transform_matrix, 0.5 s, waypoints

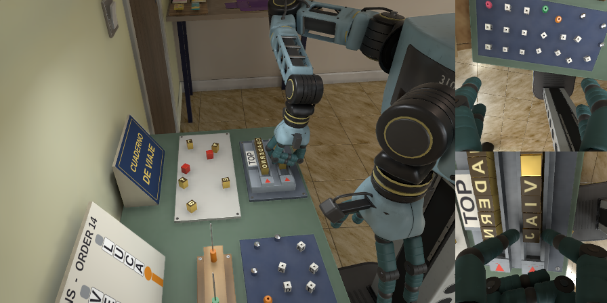R 331 -159 923, 12 -2 -99, -98 13 -12, 25, tips 19 -21 131, 19 20 131, -19 -19 81, -19 12 105. L 360 241 1091, 0 0 -100, 0 -100 0, 112, tips 19 66 131, 19 -66 131, -19 -66 131, -19 66 131. Base. Camera 607 480 1504, -15 -77 -62, -98 21 -3
right matrix: -0.132 -0.984 0.123 0.331 -0.991 0.131 -0.021 -0.159 0.005 -0.125 -0.992 0.923; gripper: 0.025; thumb: 0.019 -0.021 0.131; index: 0.019 0.020 0.131; middle: -0.019 -0.019 0.081; ring: -0.019 0.012 0.105
left matrix: 1.000 0.001 -0.002 0.360 0.001 -1.000 -0.001 0.241 -0.002 0.001 -1.000 1.091; gripper: 0.112; thumb: 0.019 0.066 0.131; index: 0.019 -0.066 0.131; middle: -0.019 -0.066 0.131; ring: -0.019 0.066 0.131
base: 0.000 0.000 0.000

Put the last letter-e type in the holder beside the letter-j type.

right matrix: -0.133 -0.984 0.123 0.333 -0.991 0.131 -0.021 -0.158 0.005 -0.125 -0.992 0.937; gripper: 0.024; thumb: 0.019 -0.020 0.131; middle: -0.019 -0.022 0.085; ring: -0.019 0.020 0.095
